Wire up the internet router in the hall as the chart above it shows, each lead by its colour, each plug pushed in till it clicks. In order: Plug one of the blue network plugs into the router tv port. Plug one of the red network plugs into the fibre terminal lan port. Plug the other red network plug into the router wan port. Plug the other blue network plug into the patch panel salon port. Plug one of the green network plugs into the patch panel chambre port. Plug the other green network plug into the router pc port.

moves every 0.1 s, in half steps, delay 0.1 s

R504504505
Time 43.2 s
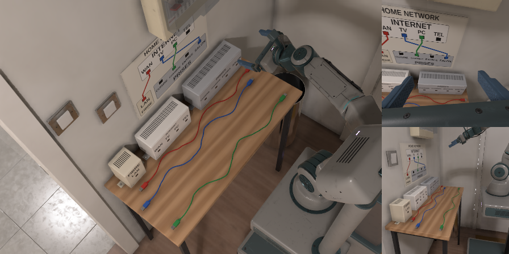C561 R527782474440547564561476575110e598735362

R502504504 B495500500
B482500500
B467500500
B460500500
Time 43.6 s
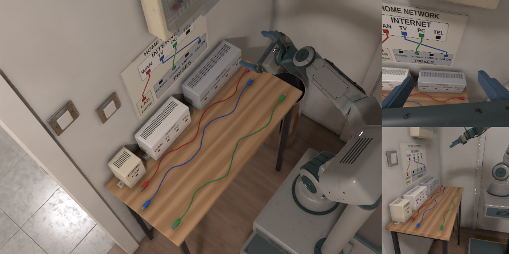C561 R530783473440548564561476575110e601735360

B464500500
B476500499
hold
hold
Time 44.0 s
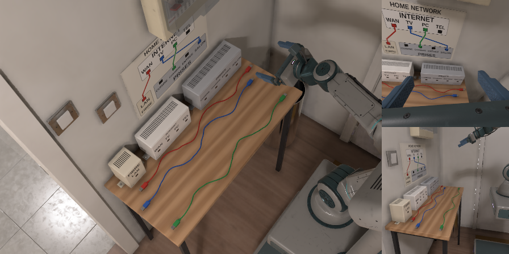C561 R541782462440547564561476575110e612735350

hold
hold
hold
hold
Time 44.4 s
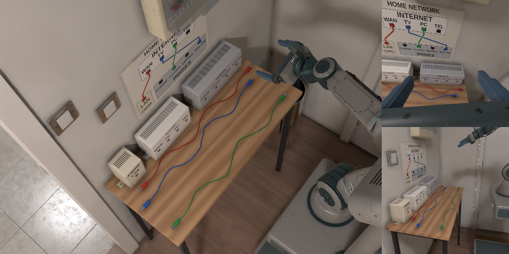C561 R541782463440547564561476575110e612735351

hold
hold
hold
R488520499498498501500
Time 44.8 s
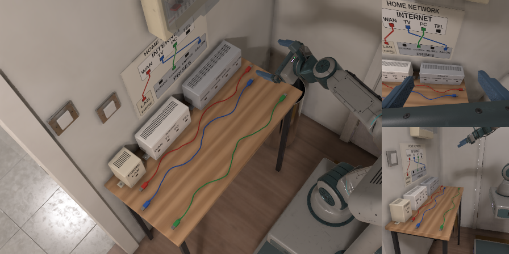C561 R540782463440547564561476575110e612735351

R471538490496496500496
R452558483493494499500
R439568478491492500486
R433572477491490500500
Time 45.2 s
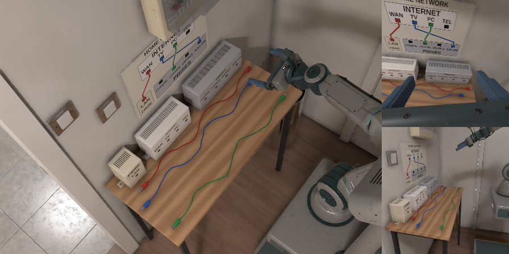C561 R532790459438550560559478578094e612735354

R432566479492490502489e500492551
R442552481494494501500e501494548
R456540488496496500500e485494529
R463532493498496501500e464492508
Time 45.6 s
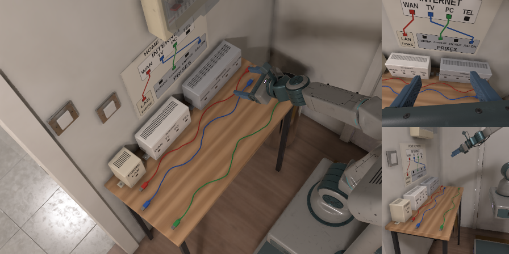C561 R518802454434552554554483582083e612733366

R463530493496496500488e451492499
R450536488496494500500e440492500
R439550485494494501488e426494513
R432566479493492499500
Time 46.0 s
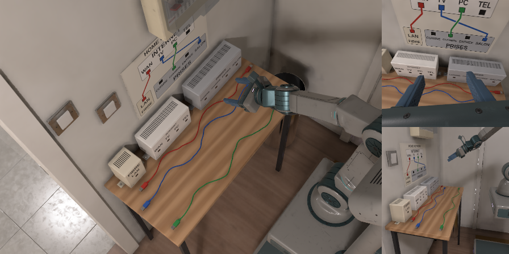C561 R508811451433554551551485584059e601731369

R433568477493492499496
R454552482494494501500
R478528491
R492512497498498501500
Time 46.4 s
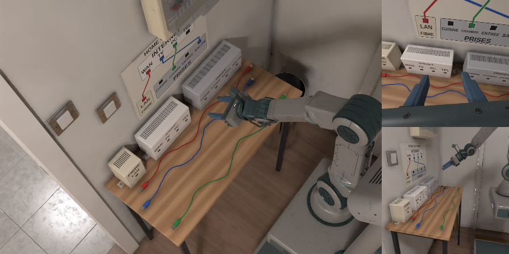C561 R495825445431557544547489588055e586730380

R496510500498496501500
R495512503
R492514502498498501500
R491514500498498501500e476502496
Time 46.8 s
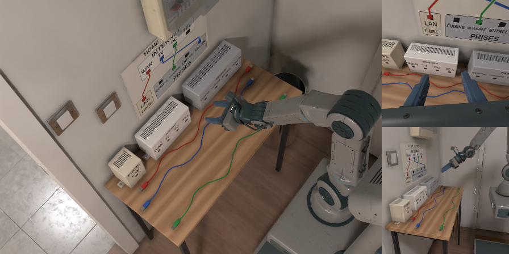C561 R492828443430557542546491588055e584731383

R492514502e471502490
R490518498498498501500e468504489
R485524496e461506492
R468544484496496500500e435512498
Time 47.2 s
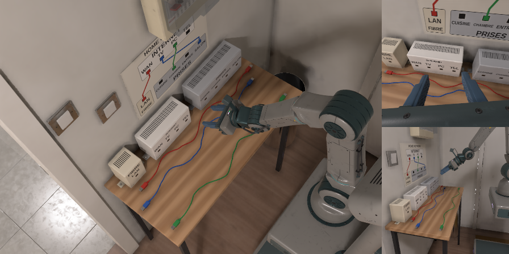C561 R489832441429558540544492589055e579732384

R452568470493492499500e405520501
R441578464491490500500e392530501
R442574468491490500500e398534496
R456556477491492500500e417532489
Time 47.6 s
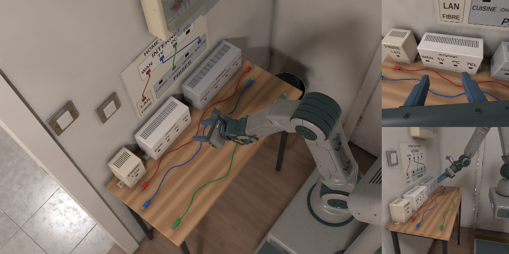C561 R478846433427560533539497592055e563736386

R469538486e440524480
R484518494498498501500e463514478
R496508502498498501500e482508480
Re489504481
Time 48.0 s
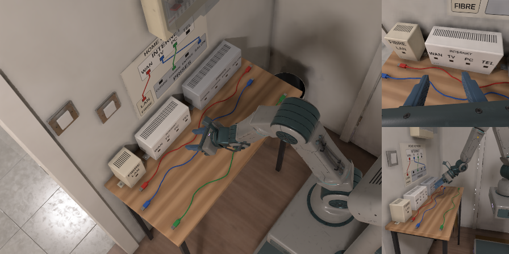C561 R472852429427561529537500593055e551740387

hold
R499500503500498500500
R493500495500490500500
R483502484500480500500
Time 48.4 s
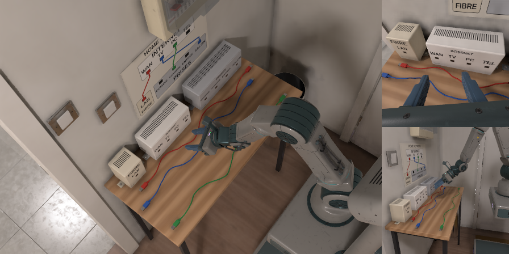C561 R472852429426562527535500594055e551740387

R470510470500472500500
R460518459502466499493
R458524454502464499500
R457524452500464500495
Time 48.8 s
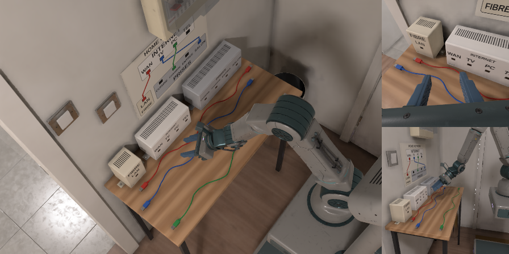C561 R465855421422562511514499599048e549742390

R456524455500464500500
R456526455500464500495
R458528454499462498500
R457526452499462498495
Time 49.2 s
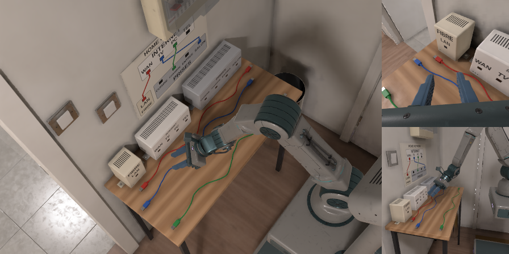C561 R455860410423562490487499599038e542747394

R458526454500464500500
R458528454500464500500
R458528454500464500500
R457530456500464500500
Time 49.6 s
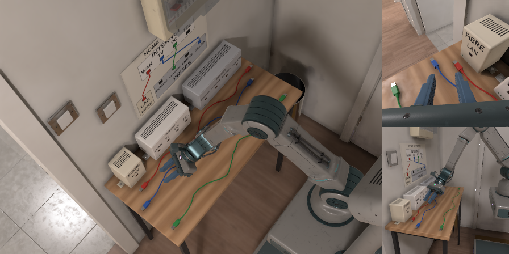C561 R445866400429563469460499592033e534754398

R457530456500464500500
R457532456499464498497
R457534461500464500497
R458536469500464500500
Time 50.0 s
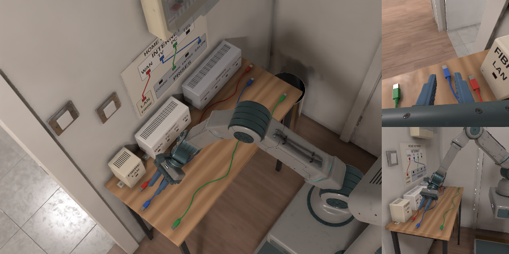C561 R436872390440564451437500577030e525764400

R469532482500468500500
R482526495500476500500
R493514503500488500500
hold
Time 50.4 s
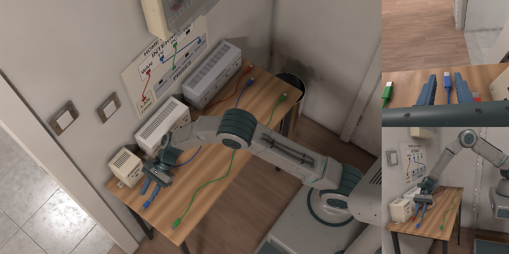C561 R429878386452564440422500562030e516775401

hold
R503502501500500500500
hold
R498508496
R495516494
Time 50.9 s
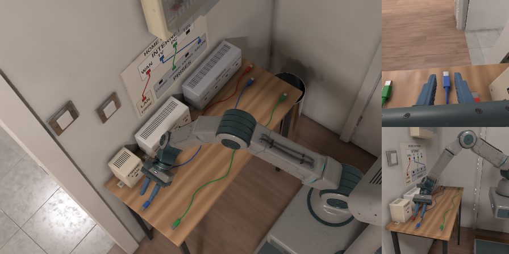C561 R429878386452564440422500562030e516776401

R492530493
R494538496
R497540499500498500500
R501536502
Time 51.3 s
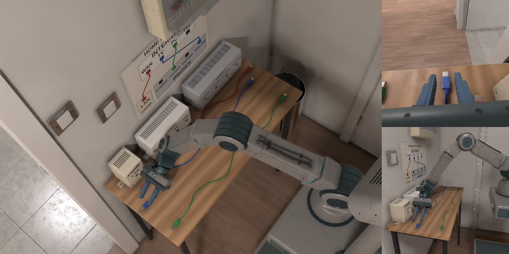C561 R427884385452564440421500562030e513780402

R503528501
R501516502
R503508501
hold
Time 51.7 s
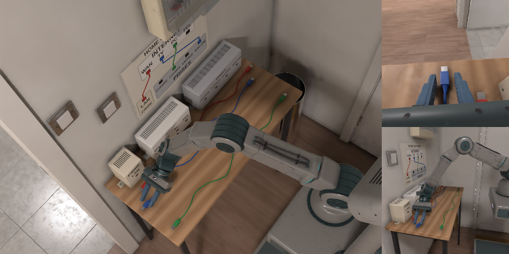C561 R427890384453564439421500561030e511784403

hold
R501502502500500500470
hold
hold
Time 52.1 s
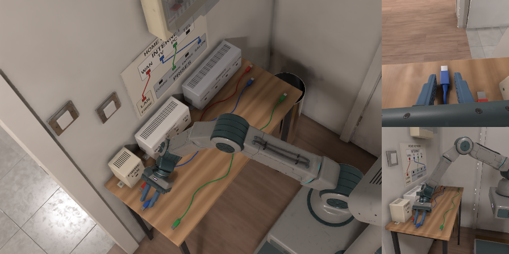C561 R427890384453564440421500561021e511785403

hold
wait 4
R504502503
hold
R504502503
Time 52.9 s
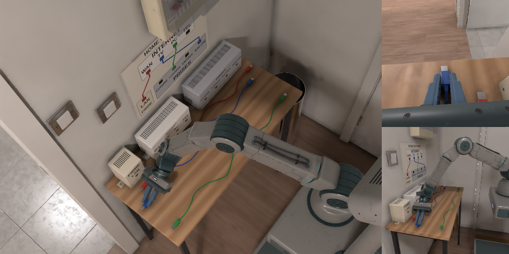C561 R427890385453564440421500561014e511785403

R504502503
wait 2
R504492500500502500500
R507478501500508500500
R514464506500520500500e510462471
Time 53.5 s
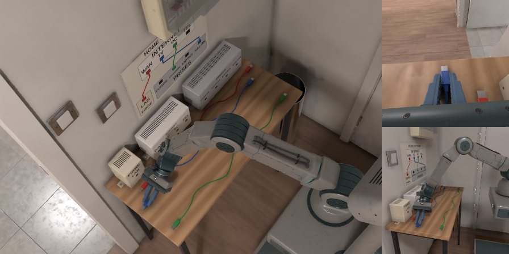C561 R428889385452564440421500562014e512784403

R520458515500530500500
R527462525500534500500
R532470534500536500500
R535480541500538500500
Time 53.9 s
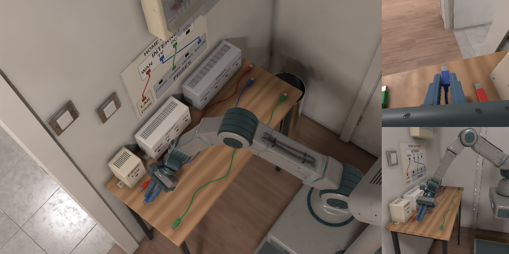C561 R431881387441564450435499576014e518772401

R537486544500538500500
R536490547500538500500
R534494548500538500500
R534496548500538500500
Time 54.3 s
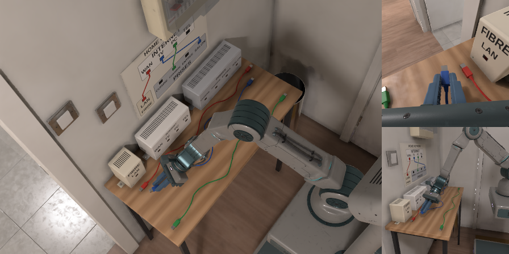C561 R439877396429564469459499591014e525763401

R534496548500538500500
R533498551502538499500
R533500551502536499500
R534502552500538500500
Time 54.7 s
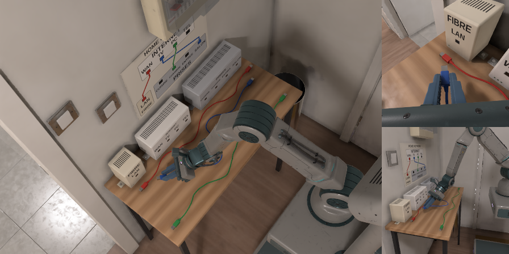C561 R446876406424564490486499599014e528759397

R532502553500538500500
R530502552500538500500
R530504552500538500500e477506429
R530506554500538500500e461520390
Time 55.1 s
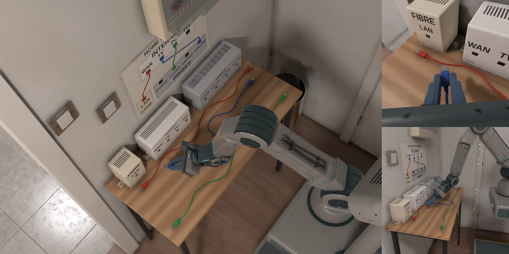C561 R453876417424564511514500599014e528757392

R526508554502538499500e449540356
R518506556502538499500e447558343
R512506557503538501500e451572352
R499508554503538501500e457582368
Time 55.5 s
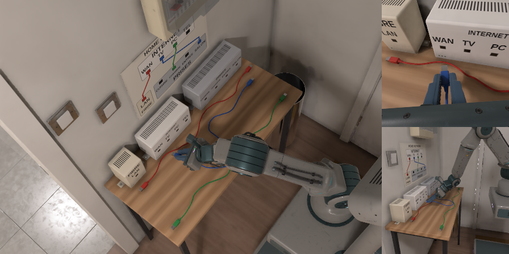C561 R459877428431565532541500591014e520763372

R489512547501536502500e464582388
R485510534501524502500e477564420
R488508521502512499500e488542448
R494506512
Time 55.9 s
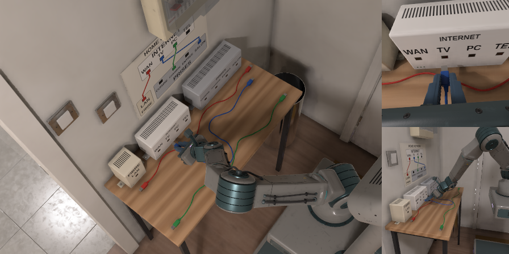C561 R457879437439564548562500579014e513777355

R497504504500502500500
hold
hold
hold
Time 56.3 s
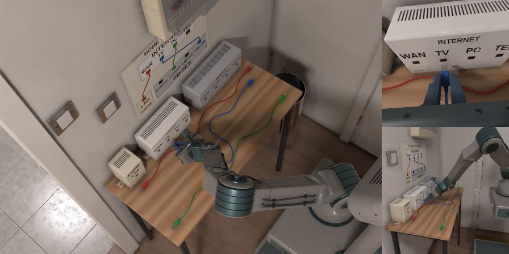C561 R456879438441564549564499577014e512779354

R498502505
R495502509e498518472
R494502510e496522469
R493500508e498520468
R493500508e498518472
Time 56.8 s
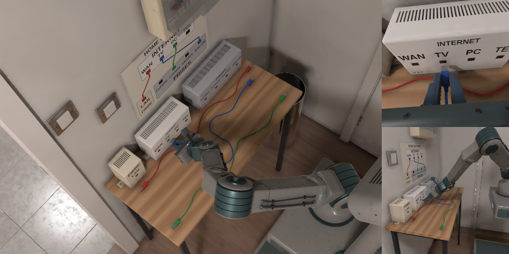C561 R455879439441564549564499577014e511780353

R493502508e498520472
R494502510e498520472
R495502509e499518474
R494502510e497518475
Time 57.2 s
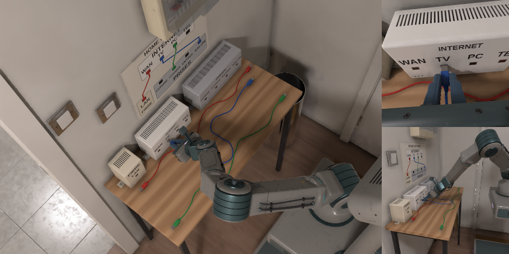C561 R453879440441564549564499577014e510783352

R494502510e497518475
R492502511e499520474
R492502511e499520474
R490502511
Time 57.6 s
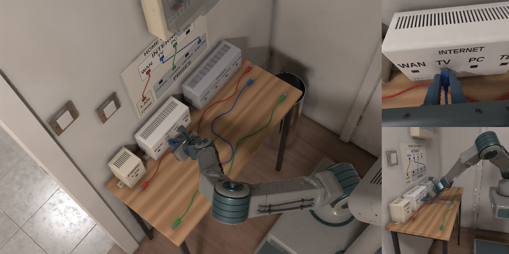C561 R452879441441564549564499577014e509785351

R489502514
R487502515
R489502514
R494502510
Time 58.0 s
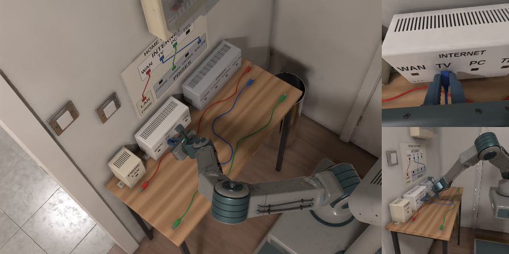C561 R451879442441564549563499577014e509785352

R496502506
R502502504
R504502500
R506502499e502520462
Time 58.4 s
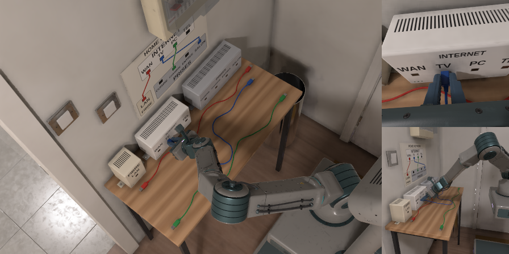C561 R451879442441564549564499577014e509785352

hold
R507502501
hold
hold
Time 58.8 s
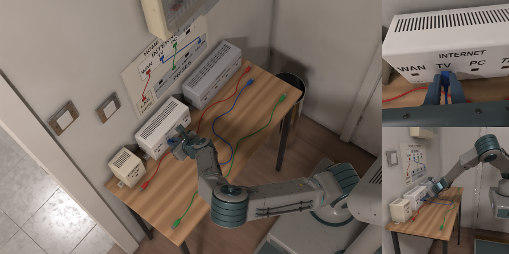C561 R451879442441564549563499577014e508788350

R505502502500500500514
R504502503500500500513
R502502504
R501502502
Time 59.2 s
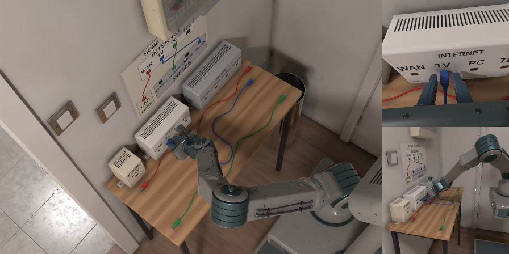C561 R451879442440563549563499577027e508788350

R507494497
R515484489
R515474480500494500500
R514470473500488500505
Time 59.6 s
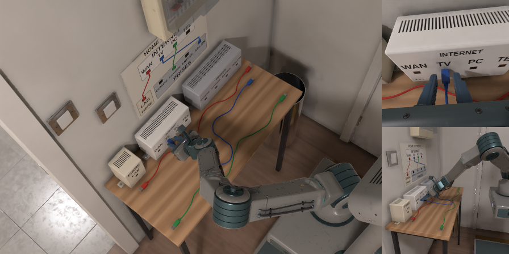C561 R453876440440563549563499578027e510786349

R504472467500478500500
R496478460500470500503
R486486458500466500500
R480494454500464500504
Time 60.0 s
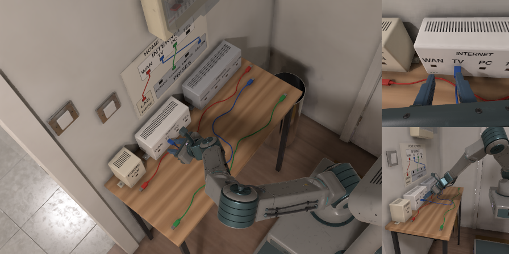C561 R453870432433563538548499588035e514779347

R477500456498464501500
R475502457498464501503e500506491
R474504459500464500500e497512490
R473508458500464500500e496512491
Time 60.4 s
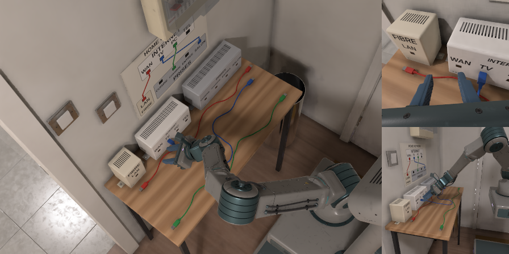C561 R447870422425563518523499597042e514777349

R471508458498464501500e494514496
R472508460498464501500
R473510462500464500500
R470512461500464500500
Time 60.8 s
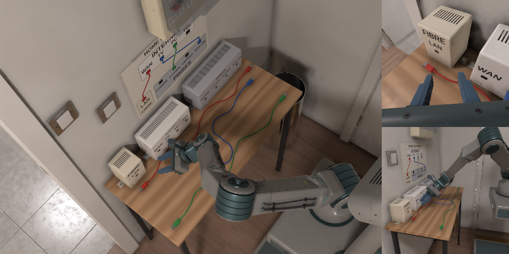C561 R441871413423563498497499600042e512779352

R468514462498466501500e486526498
R469516464498466501500e483532497
R469520468500464500500e481536502
R470522474500464500500e478540510
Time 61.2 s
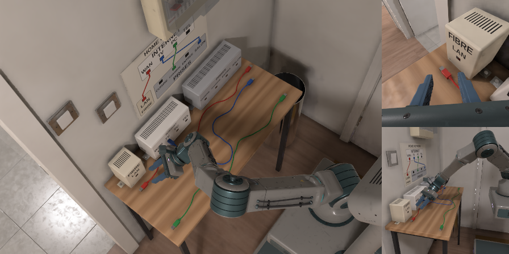C561 R434874404426563478471500596042e509783355

R477522489498470501500e480540514
R487518500498476501500
R495510504500486500500
R499504503
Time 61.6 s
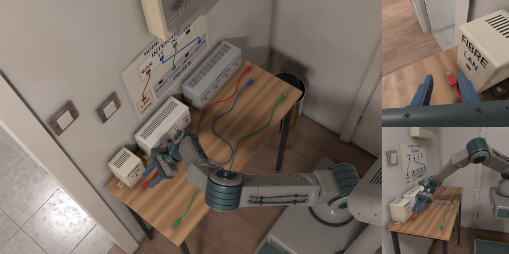C561 R429878402432563463452500588042e505790362

hold
R503502501
R501502502
R494506501
R485514501
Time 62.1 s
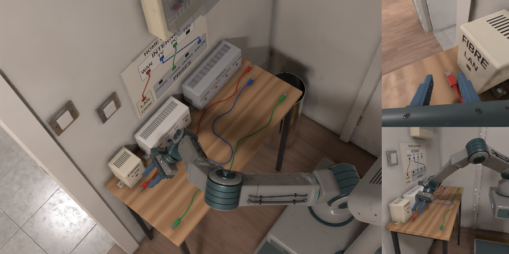C561 R429878402432563462451500587042e504791363

R483528502
R485538501
R492542502501502502500e489538485
R498538501e491534482
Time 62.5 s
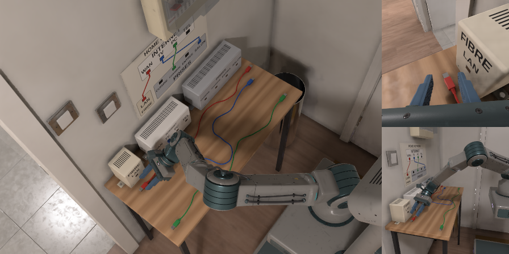C561 R425883401433563462451500587042e503795364

R503530501e494528483
R502520504
hold
hold
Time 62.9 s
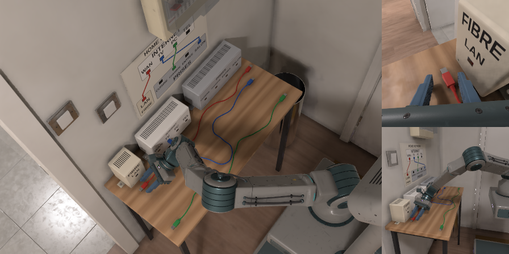C561 R425890401432563463452499588042e501800364

R503502501500500500460
R503502501500500500460
R501502502500500500464
hold
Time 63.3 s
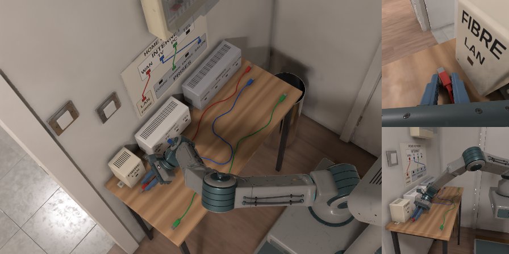C561 R425890401432563463452499588014e501800364

hold
hold
R504496500498504501500
R505490497498508501500
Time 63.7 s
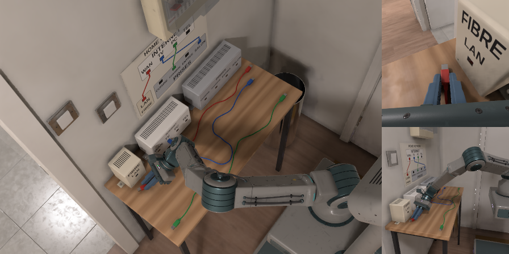C561 R425890402432563464452499588014e501800364

R509482496500518500500
R511478495502530499500e519472438
R511476495500536500500e525468428
R511478495500538500500e528472429
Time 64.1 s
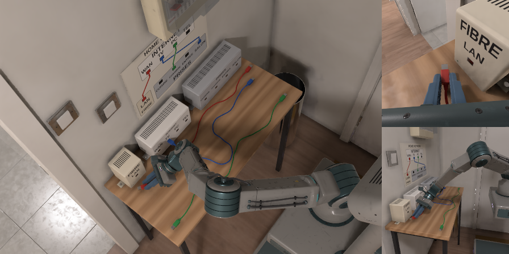C561 R427885400426563475468499595014e504794358

R512478497500538500500e531472430
R513476496500538500500e533472431
R515476495499538498500e535476430
R516478492500538500500e538480431
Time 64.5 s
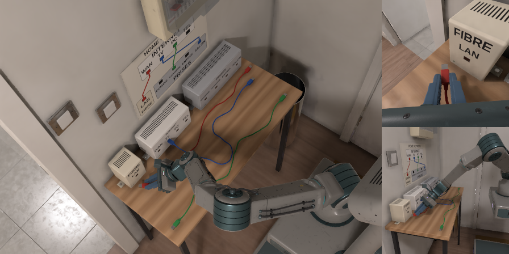C561 R429880399422563497496499600014e510787347

R518482491500538500500e539484433
R517486494500538500500
R510496502502538499500
R501506511502538499500e513528445
